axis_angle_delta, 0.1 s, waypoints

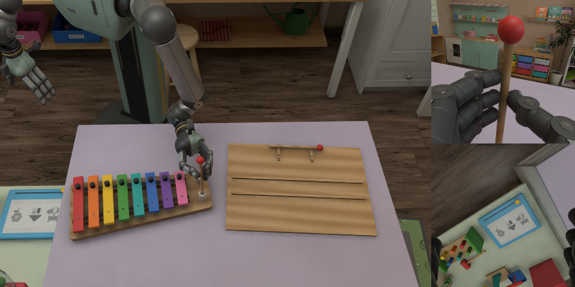R 484 40 204, 0 0 -100, 0 100 0, 126, tips 0 -75 145, 23 74 147, 0 74 147, -23 74 147. L 489 658 151, 70 71 0, 71 -70 0, 4, tips 0 12 145, 23 -10 146, 0 -10 146, -23 -11 146. Base. Camera 1123 1021 1210, -55 -28 -79, -45 89 1

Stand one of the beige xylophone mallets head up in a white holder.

right position: -0.1 0.0 0.0; rotation: 0.70 -0.72 -0.02 0.1
left position: 0.0 -0.1 -0.5; rotation: -0.75 0.65 0.12 0.2; gripper: 0.0; thumb: 0.0 -0.9 -0.4; index: 0.0 0.4 -0.2; middle: 0.0 0.8 -0.3; ring: 0.0 0.5 -0.2
base: 0.0 0.0 0.0
